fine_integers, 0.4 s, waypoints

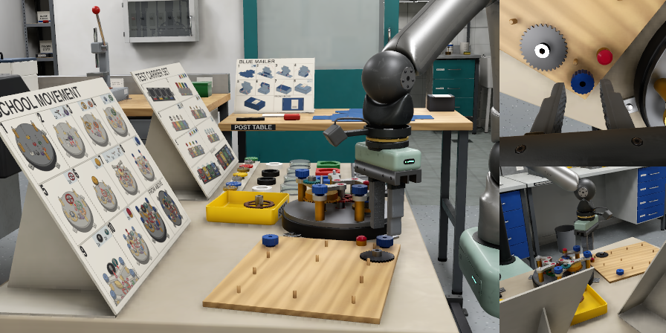R 327 351 45, 0 0 -100, 49 -87 0, 34. Base. Camera 410 1383 337, 12 -97 -19, -99 -12 -2
32674,35122,4495,30353,7965,-10,3429,0,0,0

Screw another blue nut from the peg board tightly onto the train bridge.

32702,35139,2422,30367,7917,-10,3429,4,-2,0
